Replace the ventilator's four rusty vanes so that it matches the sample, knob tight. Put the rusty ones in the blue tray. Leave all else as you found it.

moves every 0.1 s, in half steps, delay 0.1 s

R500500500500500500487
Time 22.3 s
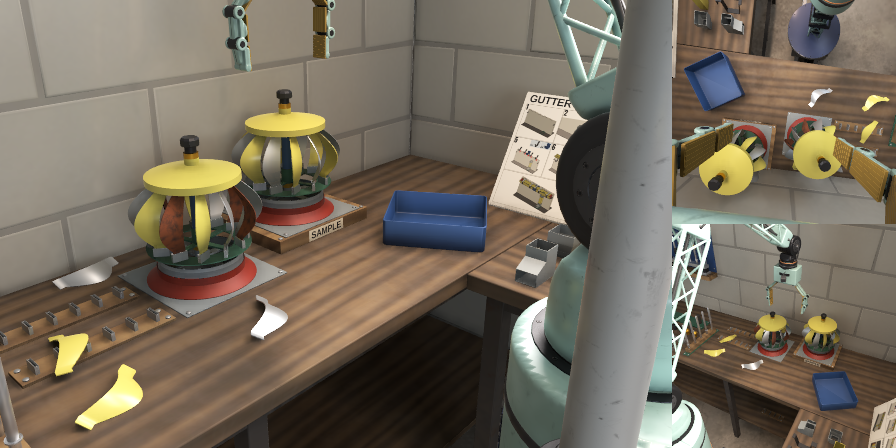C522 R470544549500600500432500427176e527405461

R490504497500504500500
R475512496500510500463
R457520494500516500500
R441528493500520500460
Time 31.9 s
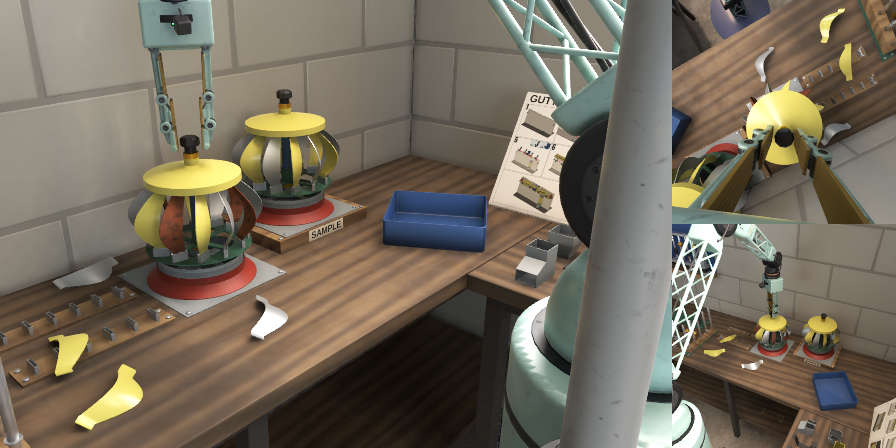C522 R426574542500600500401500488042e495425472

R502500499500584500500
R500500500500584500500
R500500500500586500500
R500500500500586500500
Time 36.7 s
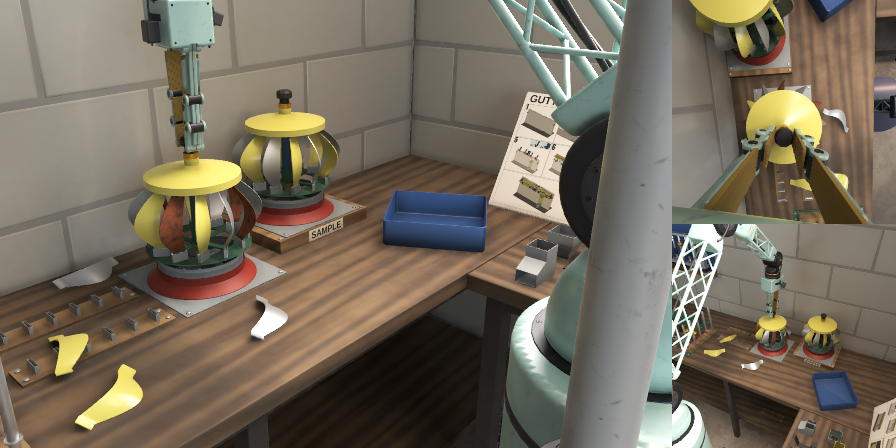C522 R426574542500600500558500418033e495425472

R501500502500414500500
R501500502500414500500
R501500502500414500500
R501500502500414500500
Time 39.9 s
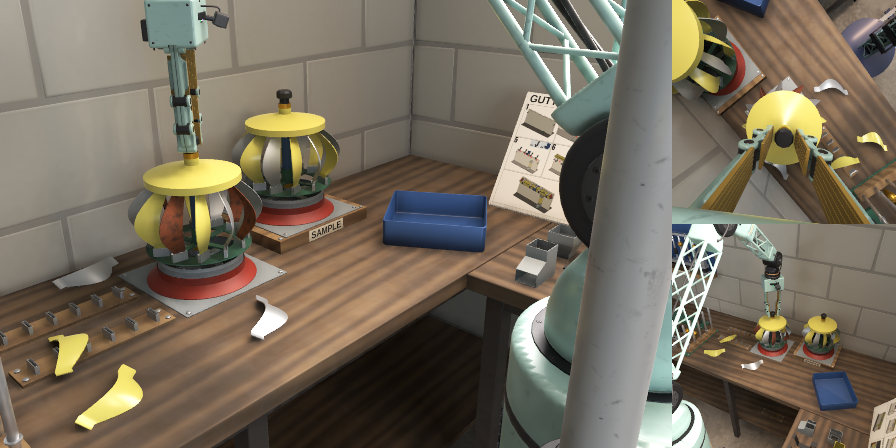C522 R426574542500600500494500400043e495425472

R500500500500586500500
R500500500500586500500
R500500500500586500500
R500500500500586500500
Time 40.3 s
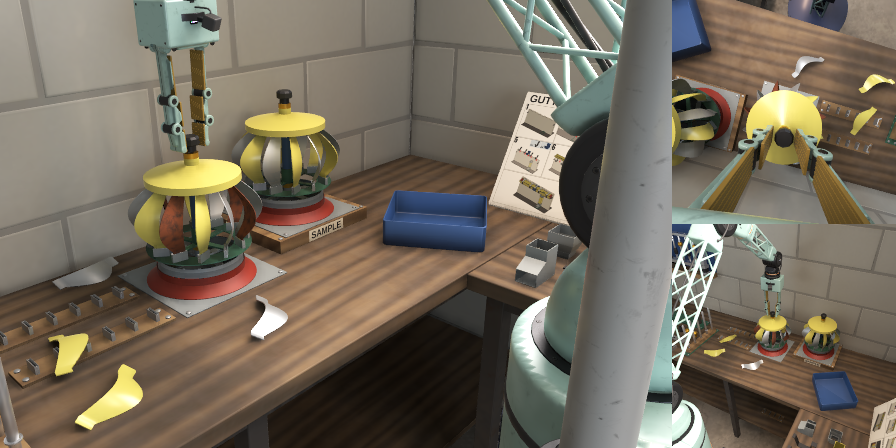C522 R426574542500600500437500422043e495425472

R500500500500586500500
R500500500500584500500
R500500500500584500500
R500500500500586500500
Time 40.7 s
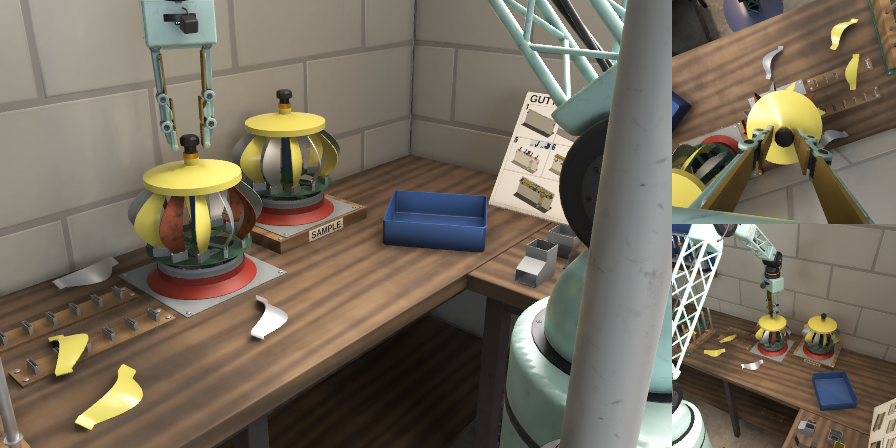C522 R426574542500600500403500474043e495425472

R500500500500586500500
R500500500500586500500
R500500500500586500500
R500500500500584500500
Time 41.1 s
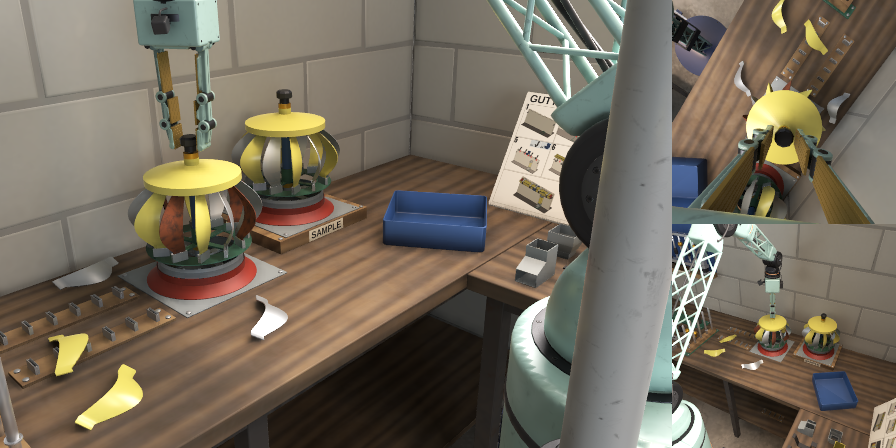C522 R426574542500600500407500536043e495425472

R500500500500584500500
R500500500500586500500
R500500500500586500500
R500500500500586500500
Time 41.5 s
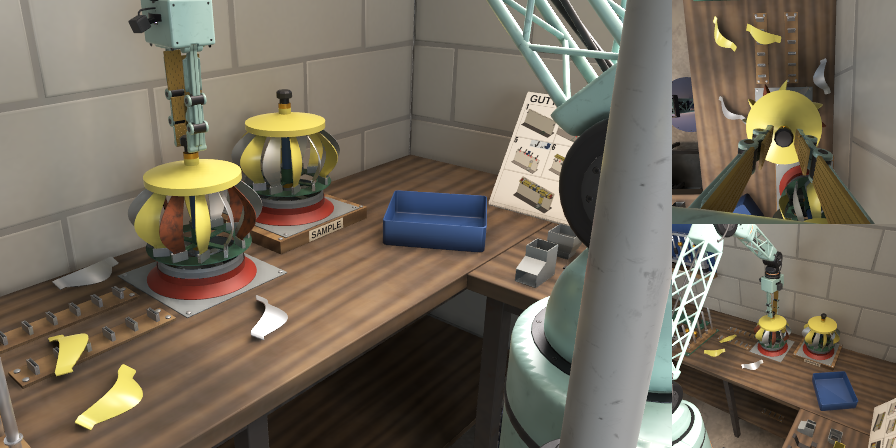C522 R426574542500600500445500584043e495425472

R500500500500586500500
R500500500500586500500
R500500500500570500500
R500500500500536500500
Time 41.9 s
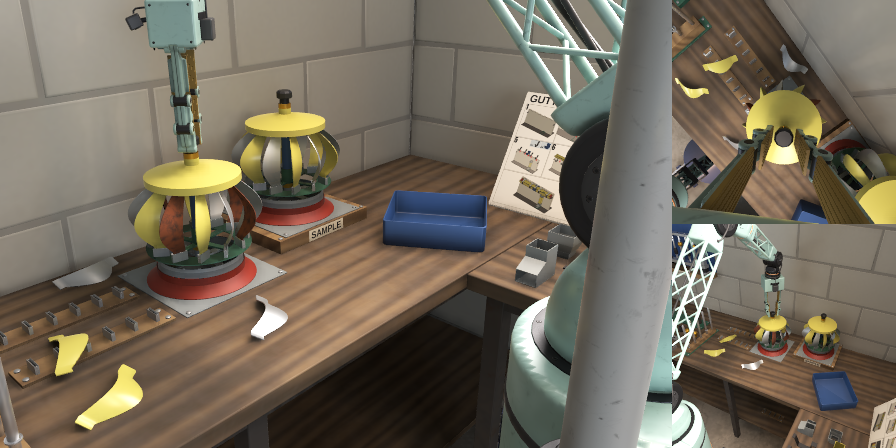C522 R426574542500600500505500600043e495425472

hold
hold
R500500500500498500480
hold
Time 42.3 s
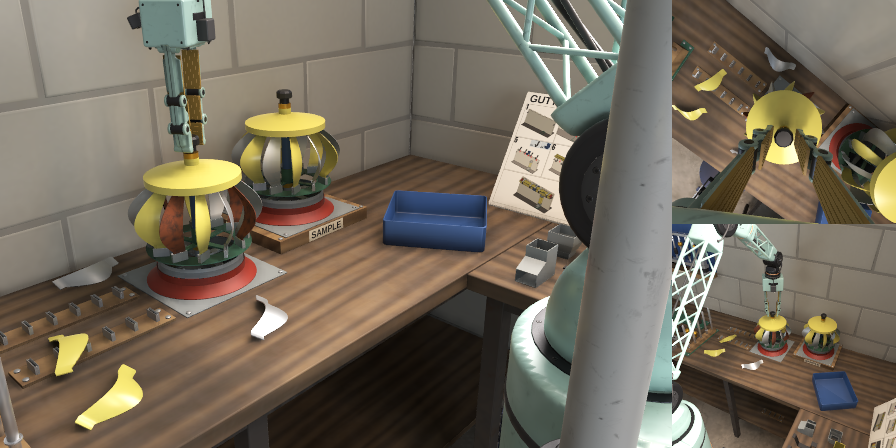C522 R426574542500600500521500598043e495425472

hold
hold
hold
hold
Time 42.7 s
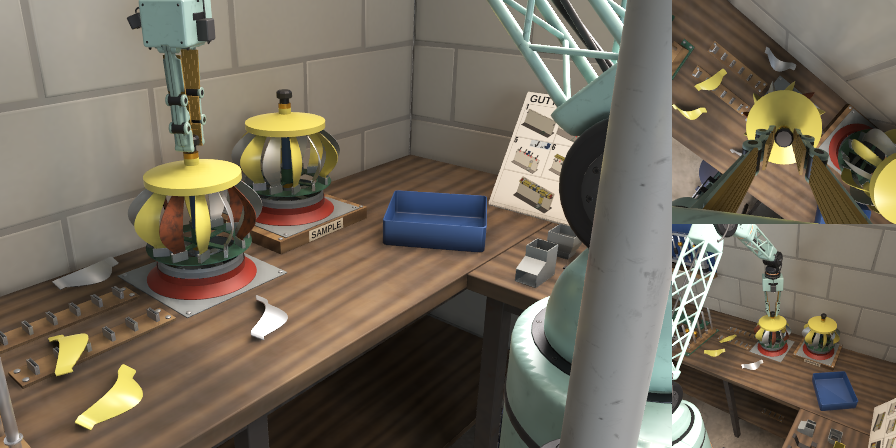C522 R426574542500600500520500598033e495425472

R500500500500486500500
R500500500500452500500
R500500500500424500500
R500500500500414500500
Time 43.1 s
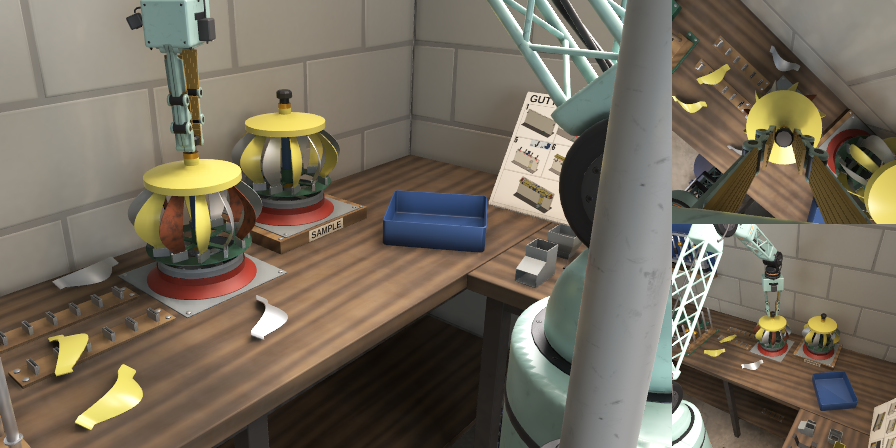C522 R426574542500600500506500600033e495425472

R500500500500416500500
R500500500500416500500
R500500500500414500500
R500500500500414500500
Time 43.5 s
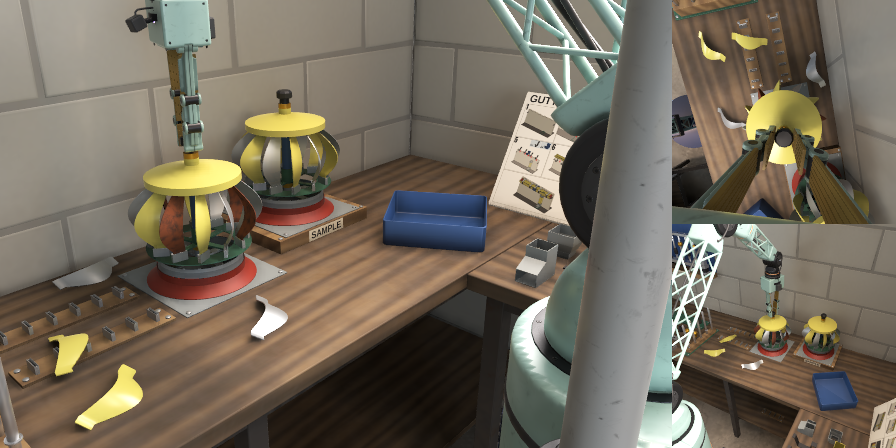C522 R426574542500600500447500585033e495425472

R500500500500414500500
R500500500500414500500
R500500500500414500500
R500500500500414500500
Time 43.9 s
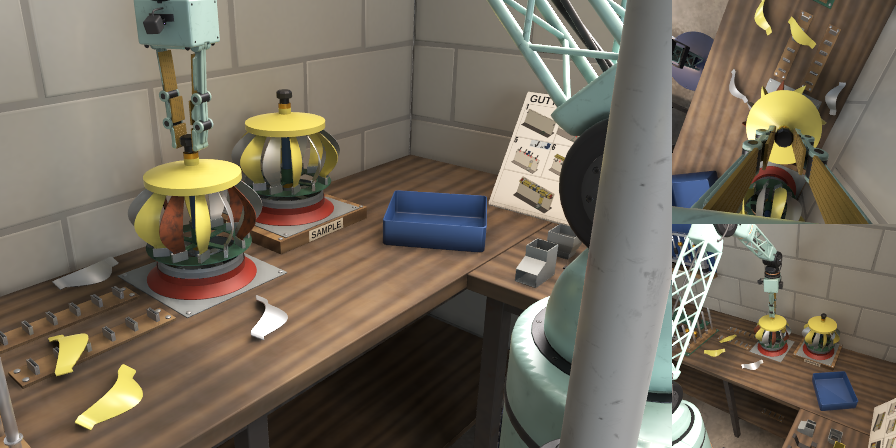C522 R426574542500600500407500537033e495425472

R500500500500414500500
R500500500500414500500
R500500500500414500500
R500500500500416500500
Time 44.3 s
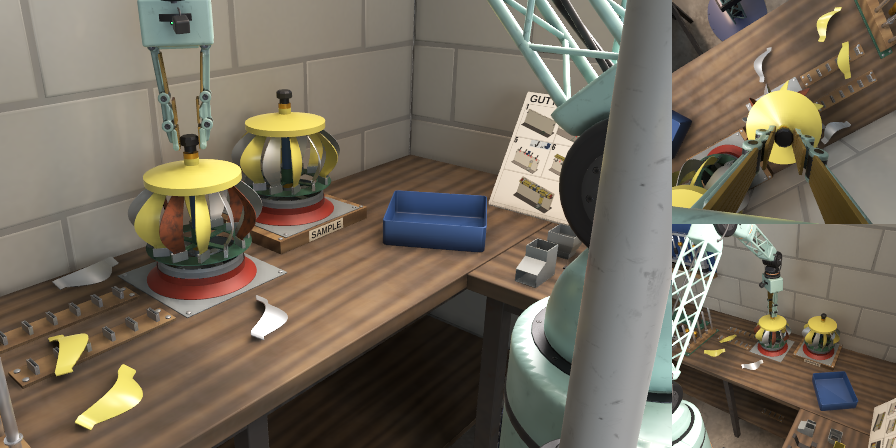C522 R426574542500600500403500475033e495425472

R500500500500416500500
R500500500500414500500
R500500500500414500500
R500500500500414500500
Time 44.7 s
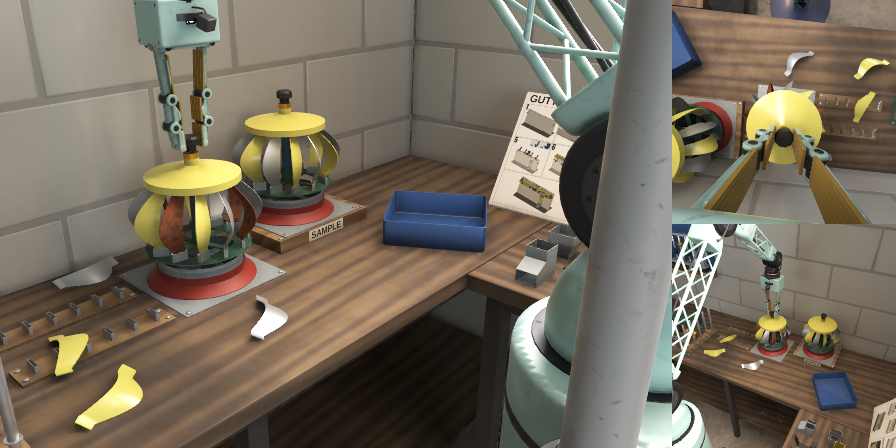C522 R426574542500600500436500424033e495425472

R501500502500414500500
R501500502500414500500
R500500500500414500500
R500500500500416500500
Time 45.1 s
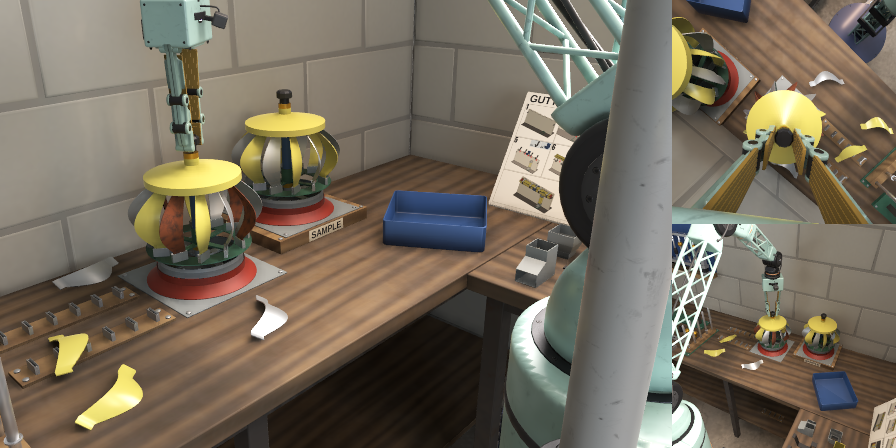C522 R426574542500600500485500401033e495425472

R500500500500416500500
R501500502500414500500
R501500502500414500500
R501500502500414500500
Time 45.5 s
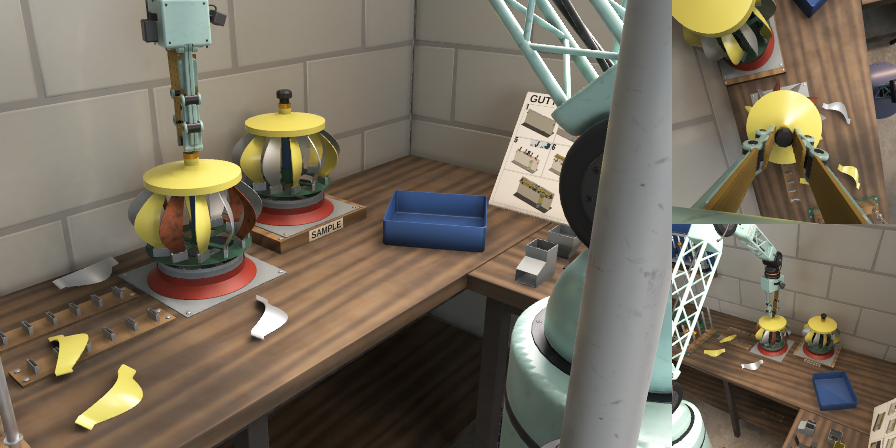C522 R426574542500600500552500415033e495425472

R500500500500414500500
R500500500500414500500
R500500500500416500500
R501500502500416500500
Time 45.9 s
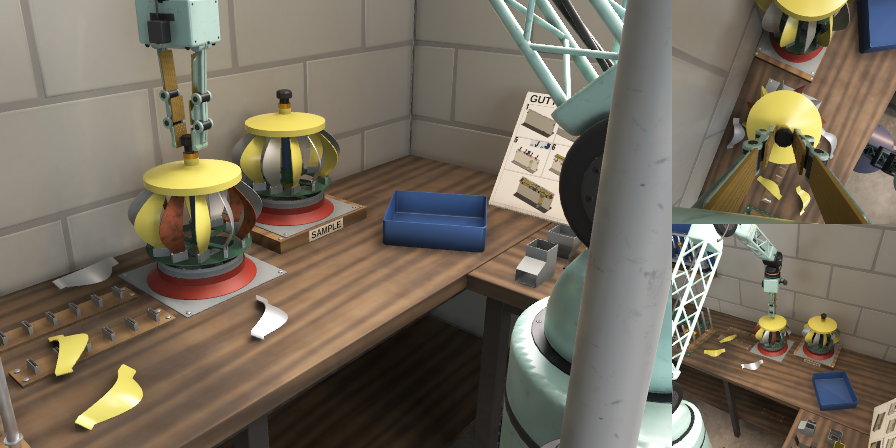C522 R426574542499600500592500462033e495425472

R501500502500414500500
R501500502500414500500
R500500500502414499500
R500500500502424499500
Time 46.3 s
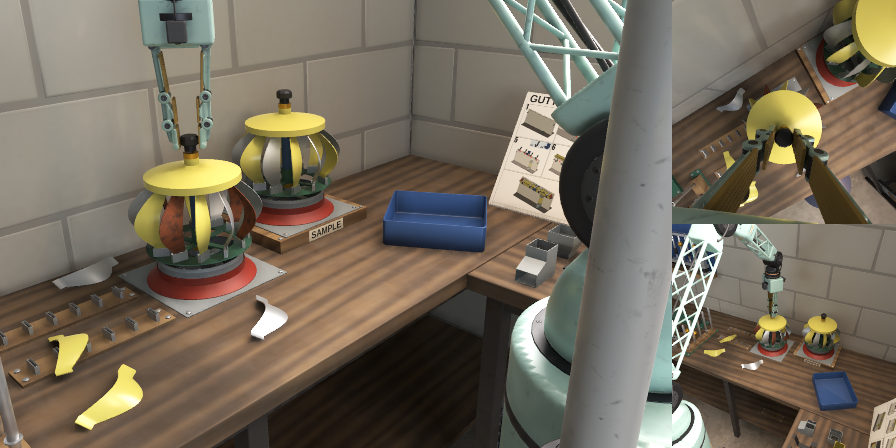C522 R426574542500600500599500515033e495425472

R500500500500456500500
hold
R501500502500498500500
hold
